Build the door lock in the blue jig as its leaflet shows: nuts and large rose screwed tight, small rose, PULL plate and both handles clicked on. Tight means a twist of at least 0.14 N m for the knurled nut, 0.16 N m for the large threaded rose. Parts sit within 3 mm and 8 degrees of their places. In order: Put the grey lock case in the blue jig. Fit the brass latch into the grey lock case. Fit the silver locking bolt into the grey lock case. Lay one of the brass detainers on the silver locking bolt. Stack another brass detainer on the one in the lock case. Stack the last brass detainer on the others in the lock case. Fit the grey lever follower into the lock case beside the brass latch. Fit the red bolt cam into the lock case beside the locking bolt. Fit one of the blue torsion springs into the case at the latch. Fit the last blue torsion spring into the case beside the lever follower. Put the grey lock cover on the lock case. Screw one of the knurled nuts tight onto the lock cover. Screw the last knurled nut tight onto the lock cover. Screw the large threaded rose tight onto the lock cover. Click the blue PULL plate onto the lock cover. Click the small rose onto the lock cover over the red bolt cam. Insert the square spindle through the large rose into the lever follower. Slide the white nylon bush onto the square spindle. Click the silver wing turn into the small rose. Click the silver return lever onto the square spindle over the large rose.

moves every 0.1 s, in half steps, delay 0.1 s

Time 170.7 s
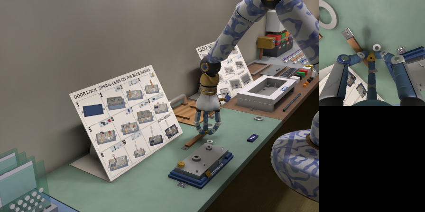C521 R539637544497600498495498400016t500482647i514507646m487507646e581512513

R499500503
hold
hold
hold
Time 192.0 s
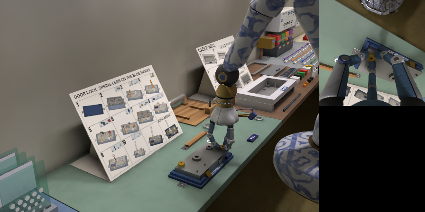C521 R548636513500600500423500437015t500484647i513508646m487509646e584504490

R502498499500602500500e487504468
R503498501500604500500
R502498499500604500500
R502498499498602501500
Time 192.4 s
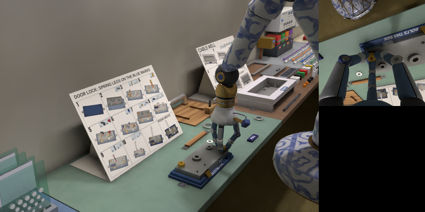C521 R548636513500600500402500519015t500484647i513508646m487509647e581505483

R502498499498602501500
R502498499500602500500
R502498499500602500500e485510463
R502498499500604500500i487491492m512488492
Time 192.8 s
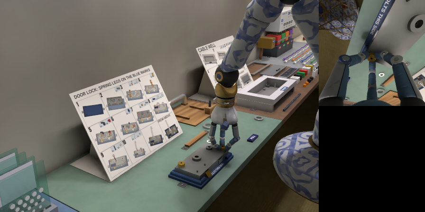C521 R548636513500600500436500577015t500484647i513508646m487509647e578507477

R502498499500602500500
R504498498500602500500
R501498497500602500500
R501498497500602500500
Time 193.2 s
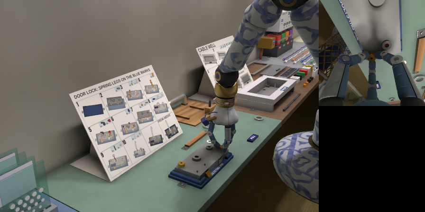C521 R548636513500600500507500600015t500484647i513508646m487509647e575509470

R501498497500604500500e484520461
R501498497500602500500
R501498497501604502500
R501498497501602502500e484524461
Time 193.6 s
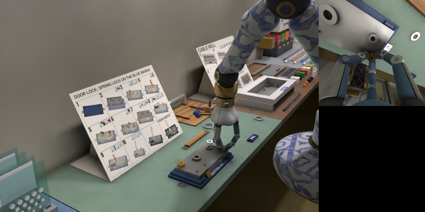C521 R548636513500600500576500565015t500484647i513508646m487508647e571514462

R502498499498602501500
R499498498500604500500
R499498498500580500500
R500498500500538500500
